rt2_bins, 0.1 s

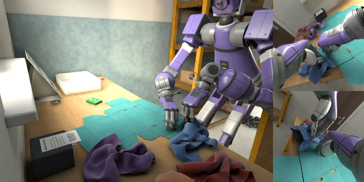R 522 90 756, 17 31 -94, 45 82 35, 0, tips 14 52 120, 23 49 125, 4 52 124, -13 51 122. L 478 129 800, 0 -2 -100, -99 -15 1, 0, tips 25 -46 123, 21 -60 126, 8 -48 126, -12 -44 120. Base. Camera 1036 560 1155, -53 -78 -33, -83 55 2

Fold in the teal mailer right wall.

0 128 128 128 128 128 128 255 128 128 128 128 128 128 128 128 128 128 128 128 129 128 130 128 128 128 255 128 128 128 128 128 128 128 128 128 128 128 128 128 128 128
